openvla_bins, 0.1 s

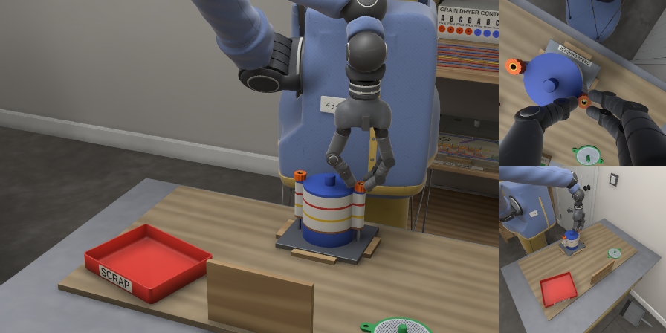R 223 24 1657, 1 92 40, 100 -1 0, 14, tips 0 -19 175, 15 18 177, -15 17 177. Base. Camera 874, -1 -91 -41

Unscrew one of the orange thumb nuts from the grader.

128 128 128 127 95 113 0 128 128 128 128 128 128 128 128 128 128 128 128
